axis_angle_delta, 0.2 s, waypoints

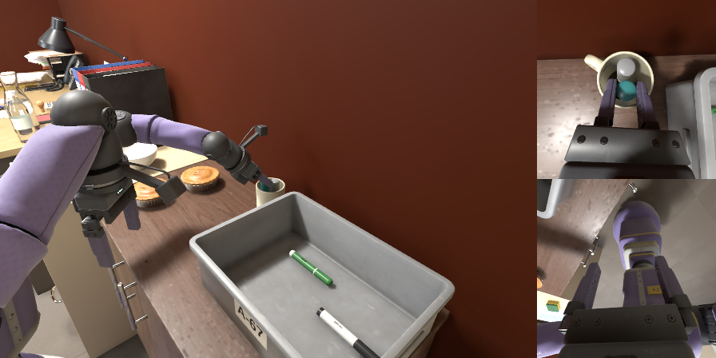R 324 53 243, 0 0 -100, 0 -100 0, 68. L 483 458 118, 57 42 -71, 59 -81 0, 24. Camera 571 -279 542, -9 86 -50, 99 10 -1

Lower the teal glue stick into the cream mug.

right position: 0.0 0.0 0.0
left position: 0.0 0.0 -1.2; rotation: -0.62 -0.10 -0.77 0.1; gripper: 1.8
